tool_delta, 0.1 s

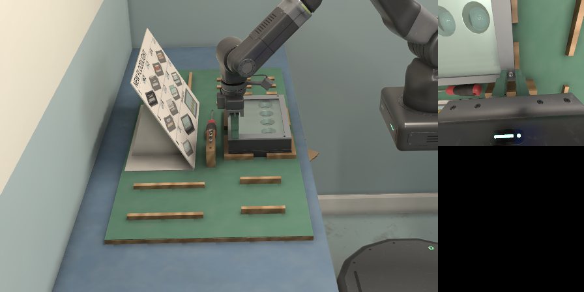R 19 843 1589, 0 100 0, 1 0 -100, 14. Base. Camera 932, -1 49 87, 100 3 0

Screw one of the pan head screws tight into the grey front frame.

R499499501499500487486
